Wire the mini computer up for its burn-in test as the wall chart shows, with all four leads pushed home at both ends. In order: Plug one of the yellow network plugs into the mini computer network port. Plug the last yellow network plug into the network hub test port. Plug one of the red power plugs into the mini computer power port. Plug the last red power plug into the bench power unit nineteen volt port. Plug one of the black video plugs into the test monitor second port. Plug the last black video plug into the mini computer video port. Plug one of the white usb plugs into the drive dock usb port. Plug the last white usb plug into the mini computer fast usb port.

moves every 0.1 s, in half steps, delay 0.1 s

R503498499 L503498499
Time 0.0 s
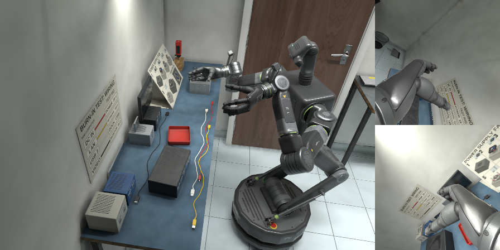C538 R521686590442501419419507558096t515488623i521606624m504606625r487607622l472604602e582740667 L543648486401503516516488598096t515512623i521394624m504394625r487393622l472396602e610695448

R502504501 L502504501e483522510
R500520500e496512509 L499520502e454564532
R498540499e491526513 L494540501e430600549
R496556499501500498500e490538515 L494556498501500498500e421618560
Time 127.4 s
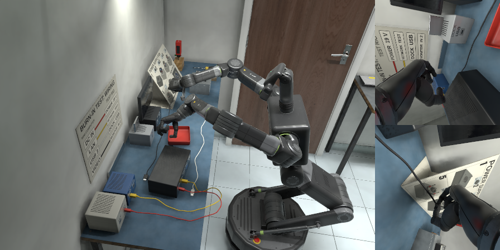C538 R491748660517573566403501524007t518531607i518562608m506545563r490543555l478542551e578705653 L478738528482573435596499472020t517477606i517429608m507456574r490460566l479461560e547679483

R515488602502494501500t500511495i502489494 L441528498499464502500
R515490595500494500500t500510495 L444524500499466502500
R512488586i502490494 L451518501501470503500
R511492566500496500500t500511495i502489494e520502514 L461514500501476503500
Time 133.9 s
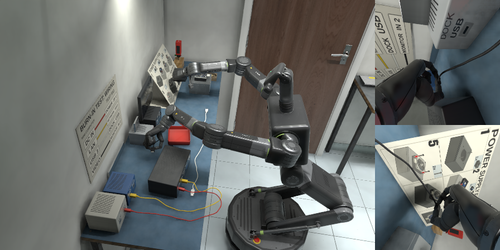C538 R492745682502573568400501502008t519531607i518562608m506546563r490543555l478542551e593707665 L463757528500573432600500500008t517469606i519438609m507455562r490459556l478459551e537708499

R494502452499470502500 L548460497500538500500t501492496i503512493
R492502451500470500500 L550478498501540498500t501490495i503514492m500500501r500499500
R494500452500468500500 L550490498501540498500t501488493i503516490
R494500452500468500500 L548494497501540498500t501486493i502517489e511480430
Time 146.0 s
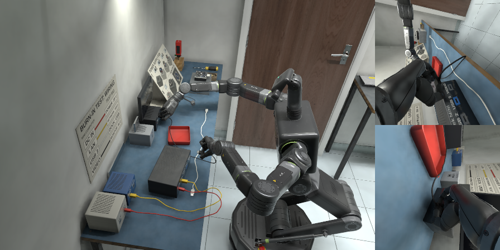C538 R469766609433573509486500401008t518531606i518563608m506546563r490543555l478542551e579727637 L524750514435574517474500403008t519470607i518438608m507455563r490457556l478458550e571702410

hold
R502500501t501511494i502488494
R499500502t500499500i500499500
Ri500501500 Lt499493497
Rt500498500i500502500
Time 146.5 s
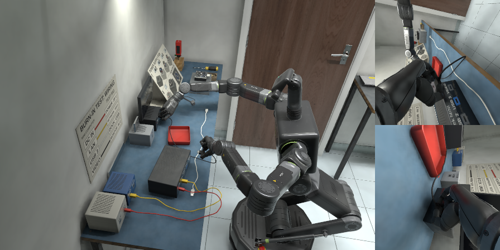C538 R469766609433574509486500401008t518531606i518563608m506546563r490543555l478542551e578727636 L524750514435574517474500403008t519470607i518438608m507455563r490457556l478458550e572702410

R501500503t500497500i500502500
Rt500497500i500502500
R507498500t499496500i499505499m500499504r500498504l500499503
R511496498m500498507r500499503
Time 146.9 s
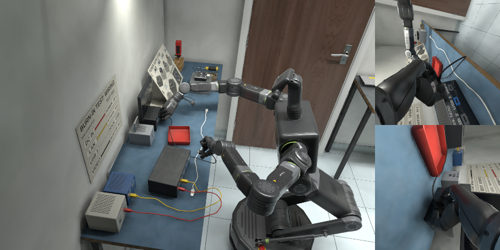C538 R469767610433574509486500401013t518528606i518566608m506546563r490543555l478542551e578727636 L524750514435574517474500403008t519470607i518438608m507455563r490457556l478458550e572702410

R517496497i499502499m500498507r500498506l501498506
R521494497m500500506l500499504
R519480496i500499500m500500504l500500503e513484516
R516460494498500499500m500500503r500500502l500500502e508472510
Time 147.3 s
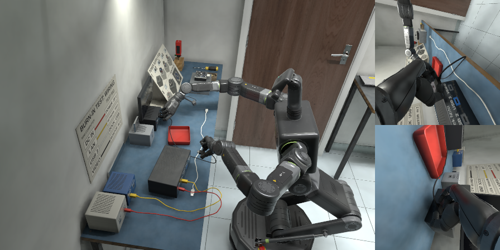C538 R471767609433574510486500401016t517525606i517569607m506543571r490541562l478539556e581727639 L524750514435574517474500403008t519470607i518438608m507455563r490457556l478458550e572702410

R516440477498502496500r500500502
R518434452498502492500r500500502l501500502
R520452424498504489500r500500502
R516470402498504489500r500500502l500500501
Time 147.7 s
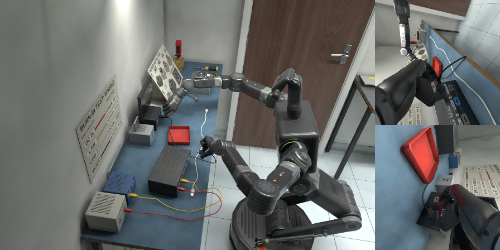C538 R474757605435576509485500401016t517525606i517569607m506543574r490541564l478539558e582720640 L524750514435574517474500403008t519470607i518438608m507455563r490457556l478458550e572702410

R515484394499504487500e474468470
R513484393498504489500e467464463
R515484394496504488500e469466460
R516486392496504488500e467470453 Lt498493496
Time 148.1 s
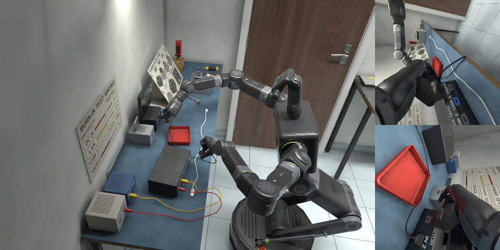C538 R477753585442581510482500402016t517525606i517569607m506543574r490541566l478539559e578714635 L524750514435574517474500403008t519470607i518438608m507455563r490457556l478458550e571702410

R515484394496504488500e466472447
R513486395498504489500e466474443
R515486394498504489500e467474439
R515486394498504489500e467476434
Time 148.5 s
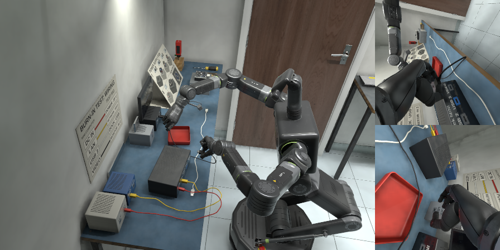C538 R480751564450586510480500402016t517525606i517569607m506543574r490541566l478539559e571707626 L524750514435574517474500403008t518470606i518438608m507455563r490457556l478458550e572702410

R515486394496504488500e468482430
R515484394496504488500e471480425 L502500501
R515486394496504488500e474486421 L499510502
R514492398498504489500e474490417 L496526502
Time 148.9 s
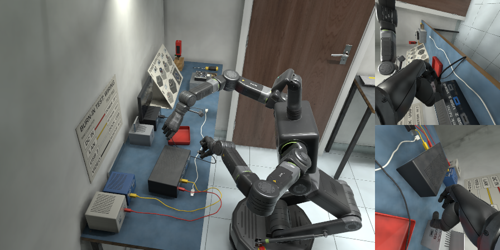C538 R483749542458590510477500403016t517525606i517569607m506543574r490541566l478539559e565703612 L524750514435574517474500403008t518470606i518438608m507455563r490457556l478458550e572702410

R512504411498504489500e479500425 L493546503
R510516429497502491500e482506437 L489560502
R506532463497502493500e489518466 L485560504
R503540488 L481554506502502501500
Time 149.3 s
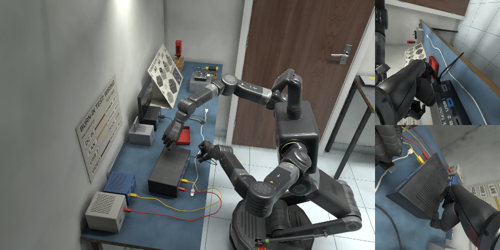C538 R485749525465593510474500403016t517525606i517569607m506543574r490541566l478539559e561702597 L523757514435574517474500403008t518470606i518438608m507455563r490457556l478458550e569705411

R503532502 L477534509
R503518502500500500500 L474516509
R503516502 L478502507
R503516502 L485502504
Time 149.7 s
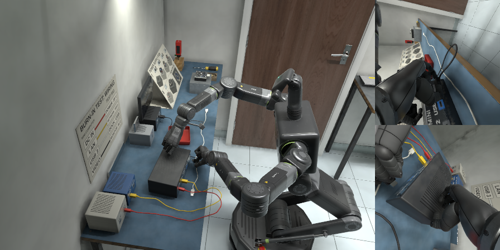C538 R485755522466594509473499404016t517525606i517569606m506543574r490541566l478539559e560704596 L517766516435574519473501404008t518470606i518438608m507455563r490457556l478458550e566708414

Rt501500501i500500502
Rt501501500i500500501
Rt501504499i500497500m500500498r500500498l501500498
R505516503t501505499i500496500m500500497r500500497
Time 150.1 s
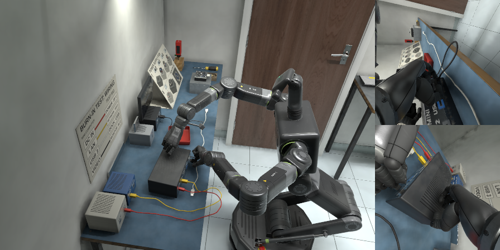C538 R485755522466594509473499404015t516525606i517569606m506543574r490541566l478539559e560705596 L515767516435574518473501404008t518470606i518438608m507455563r490457556l478458550e565708415

Rm500500497l501500497
Rm500500497r500500497
Rt501500501i500499501m500500497r500500497l500500498
Rt501498502i500500502m500500497r500500497l500500498 L502494504
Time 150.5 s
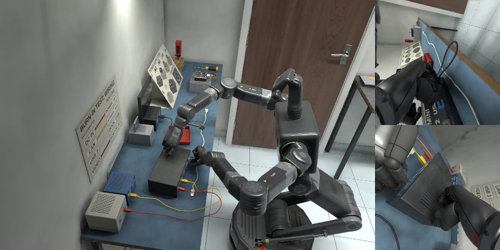C538 R485755521467594508473499404010t516530604i518566605m506543570r490541563l479540556e560705596 L515767516435574518473501404008t518470606i518438608m507455563r490457556l478458550e565708415

Rr500501498l500501498
Rt501497501i500501502l500501499 L502496504
Rm500500501r500500501l500500501
Rt501497502m500500502r500500502l500499502
R504514505i499502502m500500503r500500503l500499502
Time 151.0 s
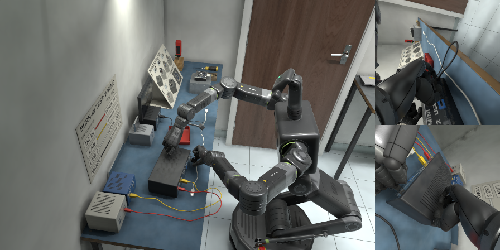C538 R485755521467594508473499404010t517529604i518566605m506543568r490541560l479540555e560705596 L515766516435574518473501404008t518470606i518438608m507455563r490457556l478458550e565708415

Rt500497502m500500503l500500502
Rr500500502 L499498502497498501500
Rm500500502l501500501
L498498503
Rr500499501l500500501 L500498507
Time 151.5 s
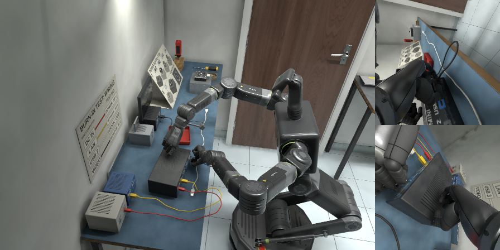C538 R485755521467594509473499404010t517529604i518566605m506543571r490541563l479540557e560705596 L515766516435574517474500403008t518470606i518438608m507455563r490457556l478458550e564708415

L500498510
L500500510
Rm500500501 L500500507
Lt499492496i502512494
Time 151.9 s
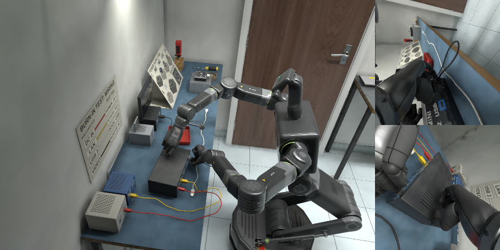C538 R485755521467594509473499404010t517529604i518566605m506543572r491540564l478540558e560705596 L515767517435574517474499403008t518470606i518438608m507455563r490457556l478458550e563708416

L499500502t499490495i503514493
L497500501t499487494i503515491
L495500497t500485492i504517489
L495498494t500483491i504519488
